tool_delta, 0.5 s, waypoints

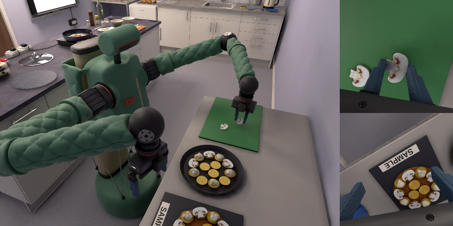R -54 552 431, 0 100 0, 61 0 79, 110. L 378 722 954, 0 100 0, 85 0 -52, 34. Camera 775, 0 58 81, 100 -1 0

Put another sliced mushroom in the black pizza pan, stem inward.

R499500501500500500500 L304532485499500513499
